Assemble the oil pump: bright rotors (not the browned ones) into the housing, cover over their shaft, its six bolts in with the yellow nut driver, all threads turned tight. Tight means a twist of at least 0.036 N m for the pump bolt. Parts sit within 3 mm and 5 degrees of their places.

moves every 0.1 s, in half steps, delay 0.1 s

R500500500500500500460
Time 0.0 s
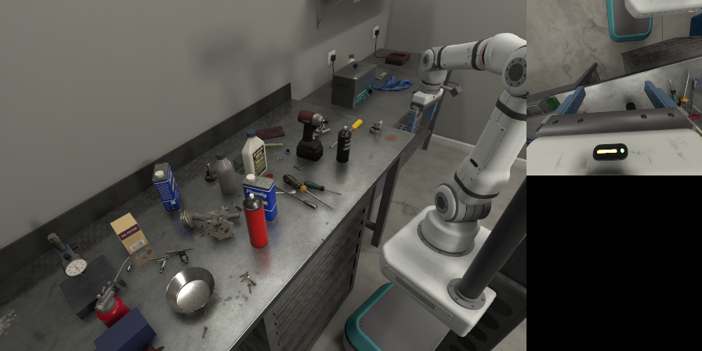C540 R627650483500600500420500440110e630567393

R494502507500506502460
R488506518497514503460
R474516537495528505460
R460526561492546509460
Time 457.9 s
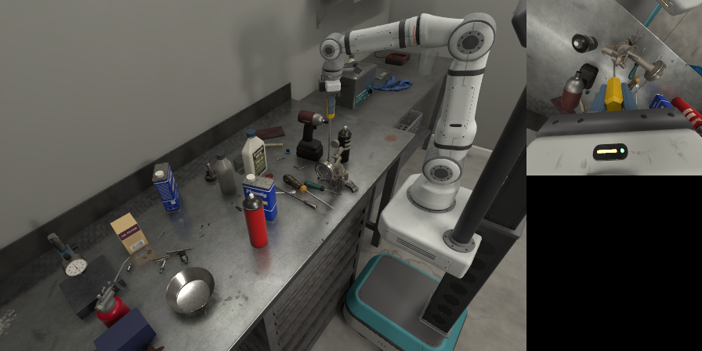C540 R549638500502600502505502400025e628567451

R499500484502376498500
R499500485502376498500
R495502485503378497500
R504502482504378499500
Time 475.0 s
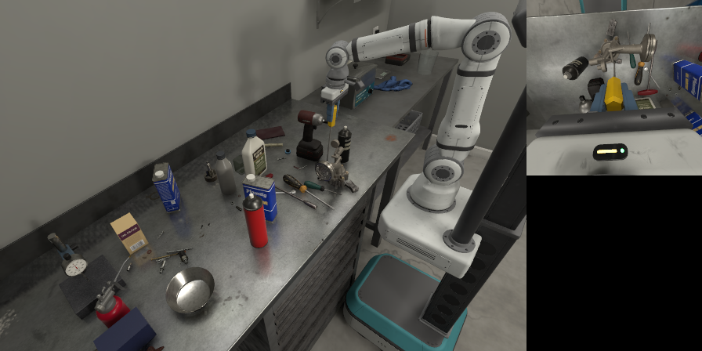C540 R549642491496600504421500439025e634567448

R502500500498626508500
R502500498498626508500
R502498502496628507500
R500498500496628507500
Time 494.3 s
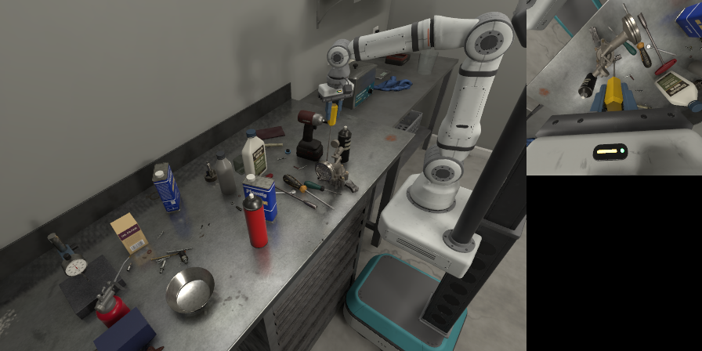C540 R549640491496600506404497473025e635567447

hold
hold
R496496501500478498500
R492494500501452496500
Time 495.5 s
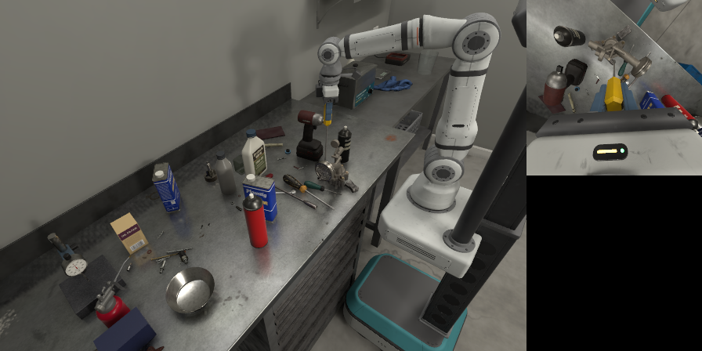C540 R544639488501600499516499401025e628567450

R495498487497386497500
R500498490494388499500
R502500488494388499500
R504502493492390498500
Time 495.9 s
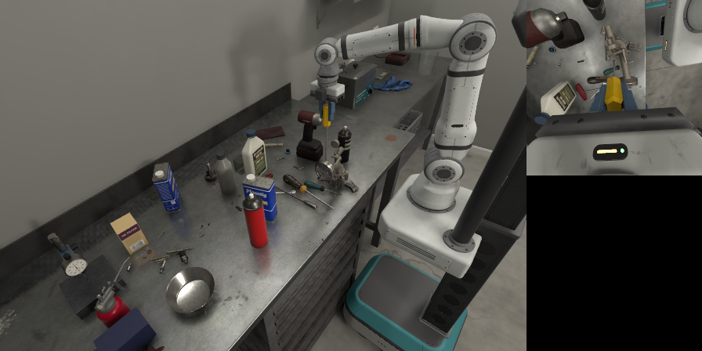C540 R543638486503600498575496434025e627568451

R506504491494398499500
R511506496494414501500
R513506497496446501500
R509504496498476500500
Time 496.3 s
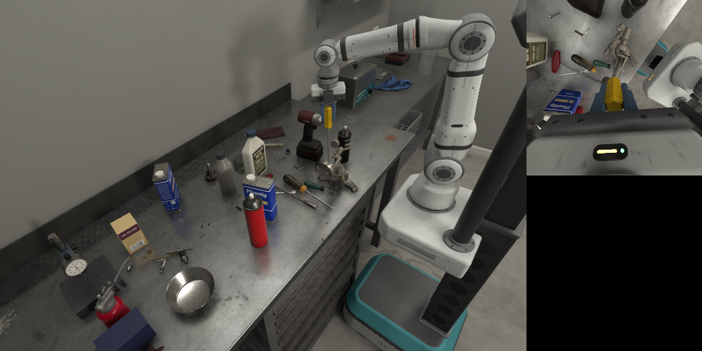C540 R545639485505600496600494494025e627568451

R505502497500494500500
hold
hold
R502500500500500500500
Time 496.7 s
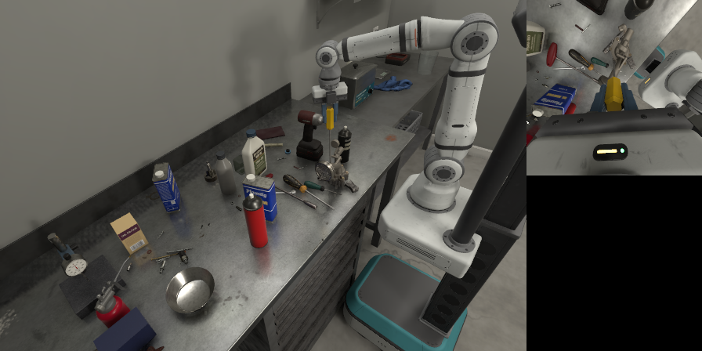C540 R546640484505600496600495499025e628567450

R500500500
hold
hold
R497498503
R497498505
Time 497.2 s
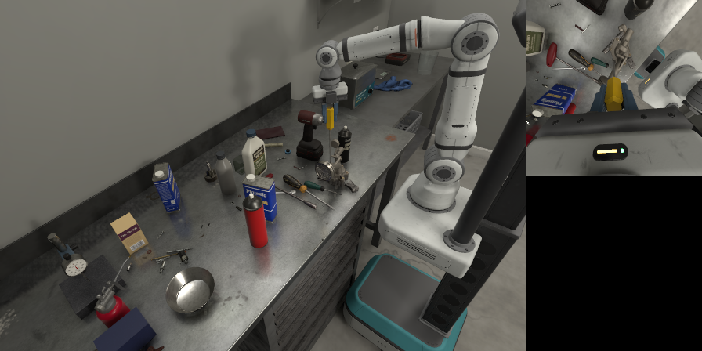C540 R546640484506600496600494500025e628567450

hold
R500500500
hold
hold
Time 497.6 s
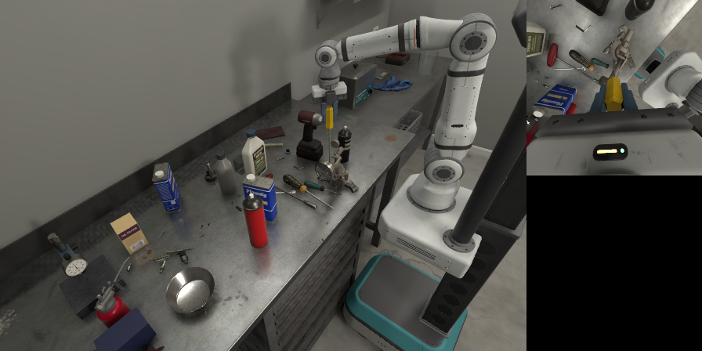C540 R545640485506600496600494500025e627568451

R500500500
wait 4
R502500498
R502502498
hold
R502500498
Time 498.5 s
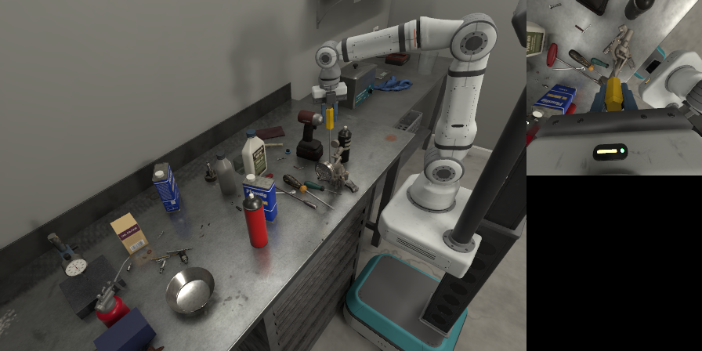C540 R546640485505600496600494500025e627567450

R505500497
R507500495
R507502495
R502502500
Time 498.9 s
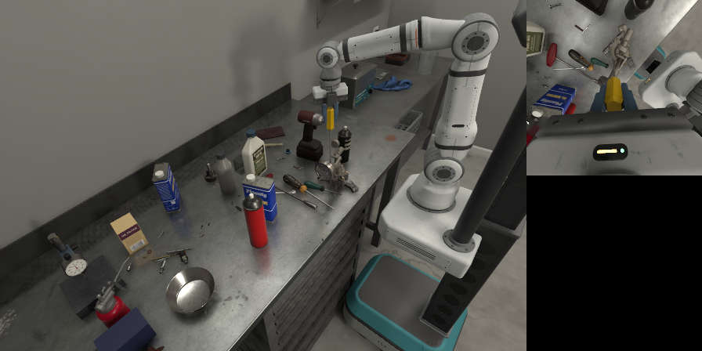C540 R546641484505600496600495500025e628567450

R497504503498498498500
hold
hold
hold
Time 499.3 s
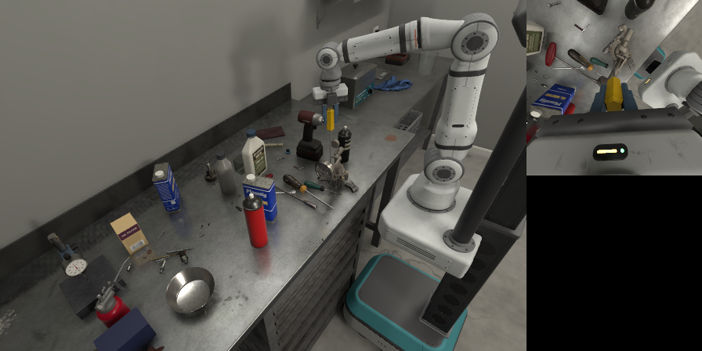C540 R546642484506600496600494500025e628567450

hold
hold
R498500500503550497500
R500500502505600495500
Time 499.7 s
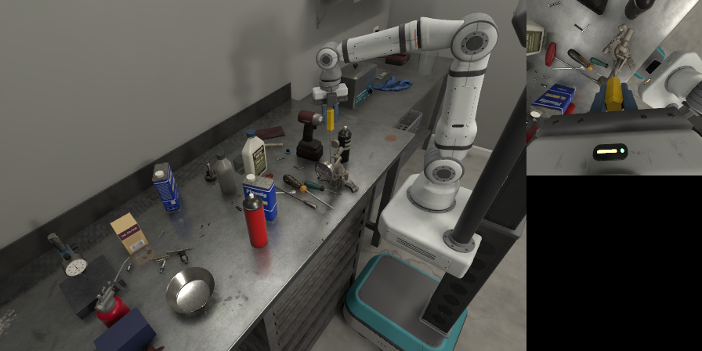C540 R546641484506600496600494499025e627567450

R500498500508626493500
R500498502508628493500
R501498496509628494500
R501500496509628494500
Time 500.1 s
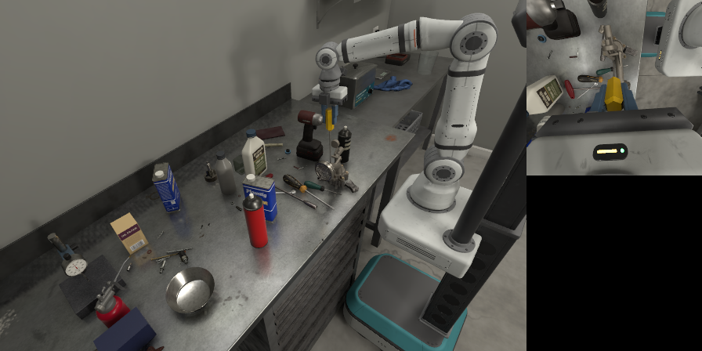C540 R546641484506600495572493431025e627568450

R500500502508628493500
R500500502508628493500
R500500500508628493500
R500498498509628494500
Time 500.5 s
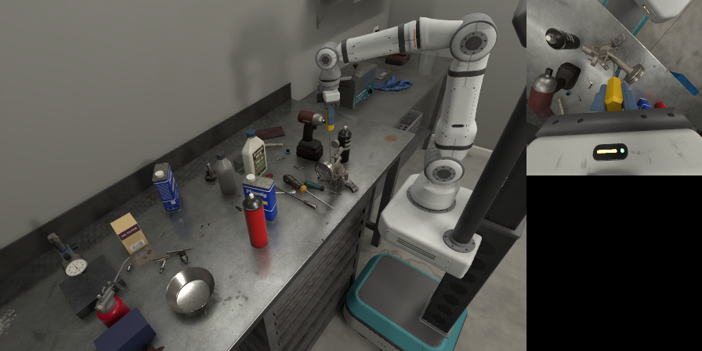C540 R546641485506600495491496400025e627568451

R506498501507628495500
R504498501507628495500
R500500500508628493500
R500498498508628493500
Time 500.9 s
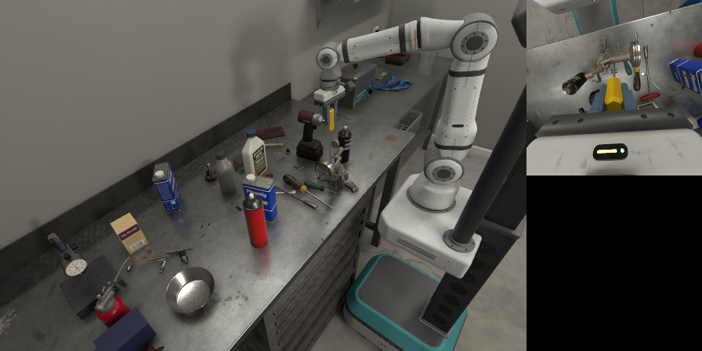C540 R546641484505600496411503454025e628567450

R500500500508628493500
R500500500508628493500
R500500500508628493500
R500498500508628493500
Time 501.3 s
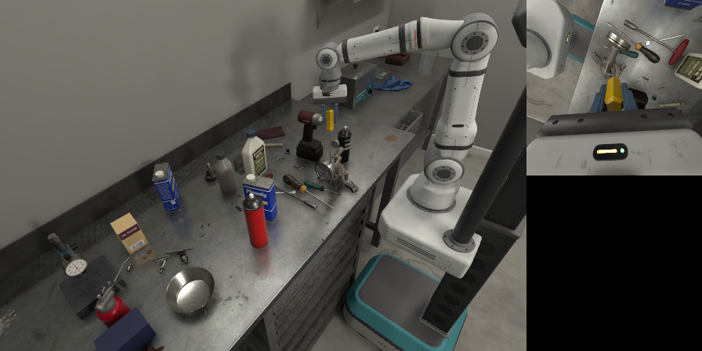C540 R546641484506600496405507529025e627567450

R504498501507628495500
R502498500507620495500
R502494498505580497500
R502488498502526498500
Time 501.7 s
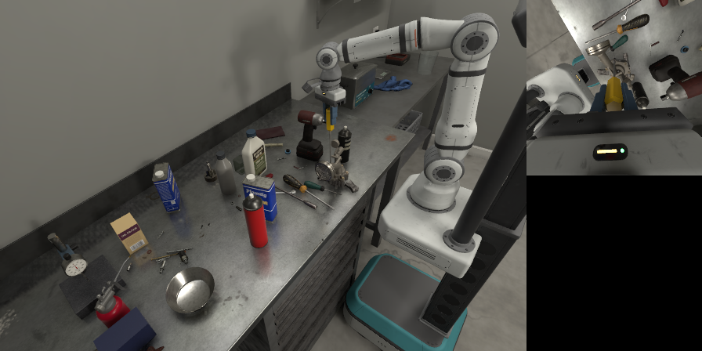C540 R546641484505600496461506592025e628567450

R502490500498456502500
R497494503493404503500
R498500500493378505500
R496500499493374505500
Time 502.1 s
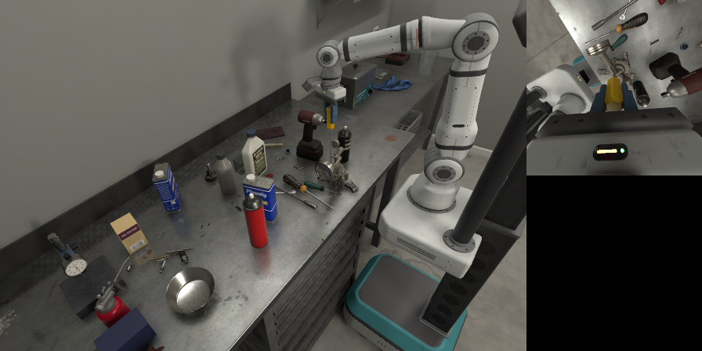C540 R546640484506600496446507584025e628567450

R502498500492374507500
R498498500493374505500
R498500500493372505500
R500498500493372505500
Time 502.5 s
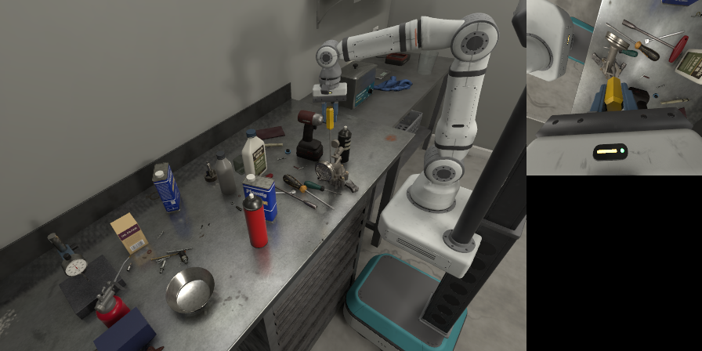C540 R546640484506600496401506512025e628567450

R497498503491372504500
R500498500493372505500
R502500502492372507500
R504500501492372507500
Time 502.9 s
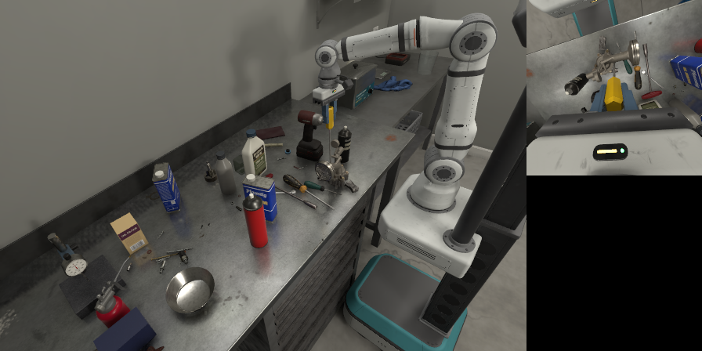C540 R545640484506600496437501423025e627567450

R500498502493372505500
R498500502493372505500
R498500500493372505500
R498500500493372505500
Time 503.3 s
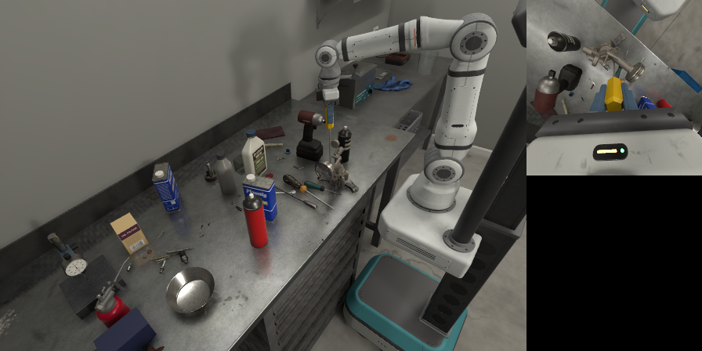C540 R545640485506600496509495401025e627567450

R498498502493372505500
R502498502492372507500
R503500503492374507500
R503500503492374507500
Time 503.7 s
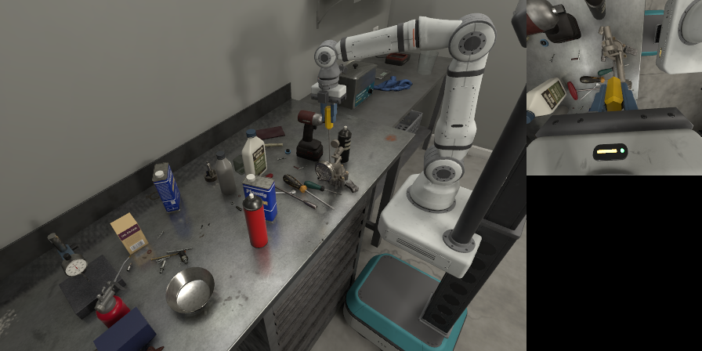C540 R545640485506600496589493454025e627567451

R496500501493372505500
R496498499493372505500
R498500498493372505500
R504500499492380507500
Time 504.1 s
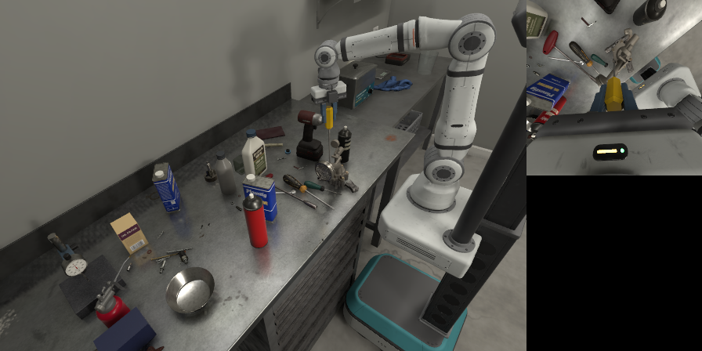C540 R545640485506600496596496529025e627568451

R500502498495420503500
R498500498
R498500498500494500500
hold
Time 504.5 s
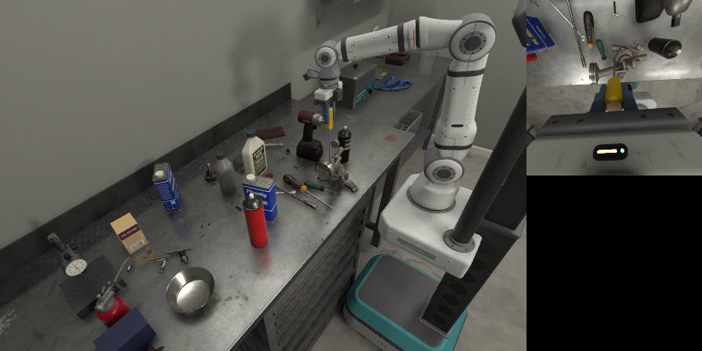C540 R545640485506600496564499577025e627568451

R502498500
hold
hold
R502500498
R502502498
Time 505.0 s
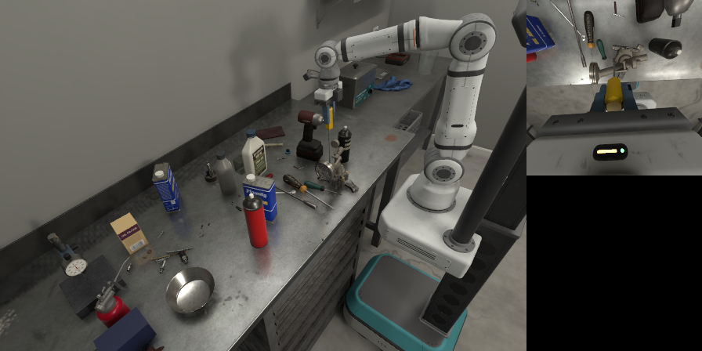C540 R545640485506600496564500577025e627568451

R505502497
R505502497
R505500495
R505500495
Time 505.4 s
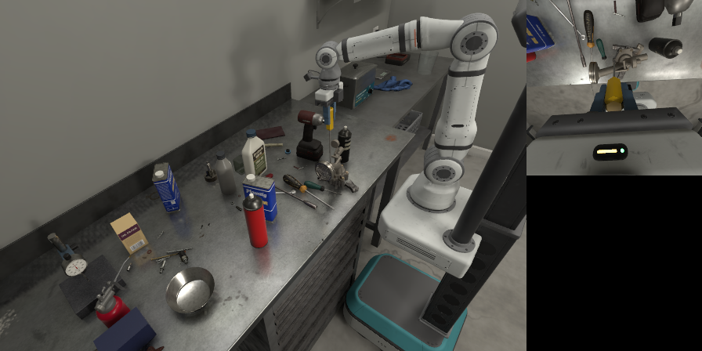C540 R546641484505600496564500577025e628567450

R500502498
R500504502
hold
hold
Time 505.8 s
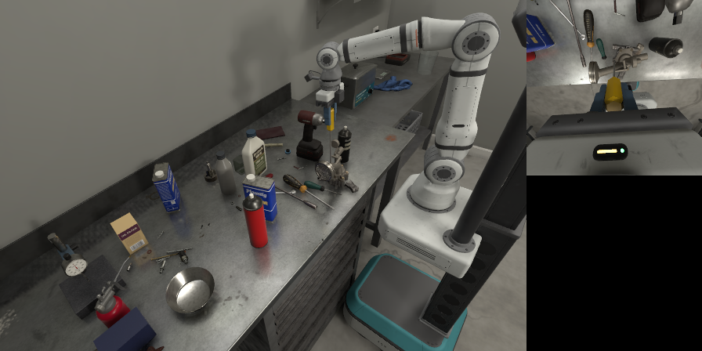C540 R546641484505600496564500577025e628567450

hold
R498500500503548497500
R500500502505598495500
R498500500508626493500
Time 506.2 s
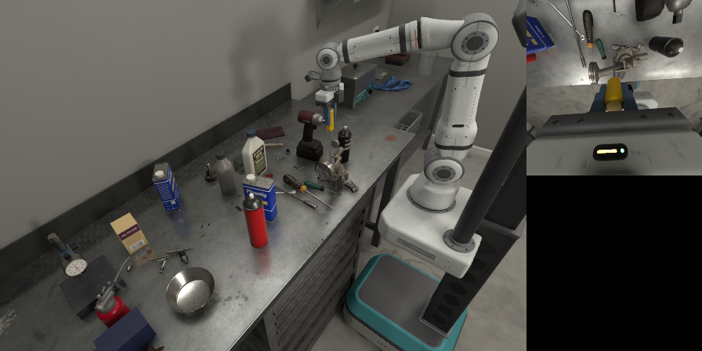C540 R546642484506600496579498562025e627567450

R504498501507626495500
R500498502508626493500
R500498500508628493500
R500500500508628493500
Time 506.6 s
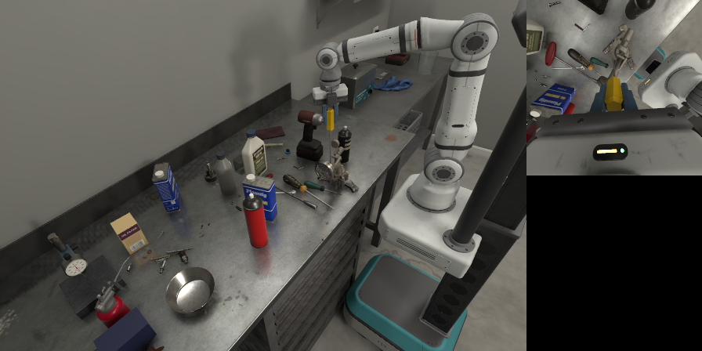C540 R546641484506600495598494479025e627568451

R501500496509628494500
R500500502508628493500
R500498500508626493500
R500498500508626493500
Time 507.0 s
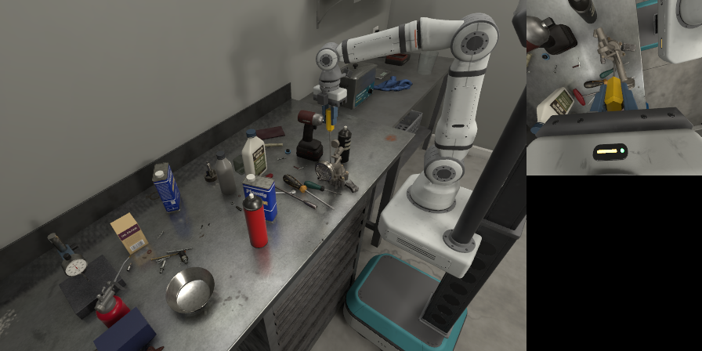C540 R546642484506600496554494416025e627567450

R501498496509628494500
R502500500508628493500
R504500499507628495500
R504500499507628495500
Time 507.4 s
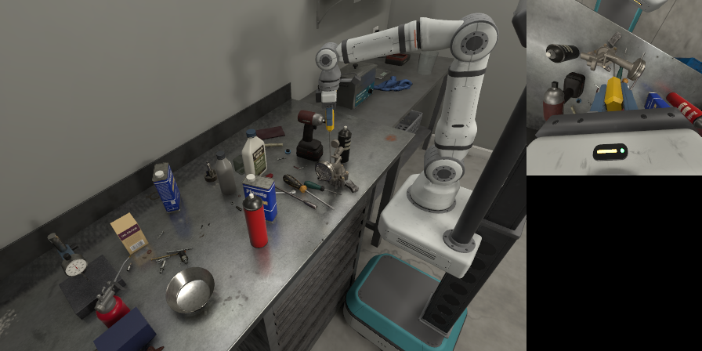C540 R546642484506600496469498405025e627567450

R500498498508628493500
R500498502506628493500
R500498502506628493500
R504498499507628495500
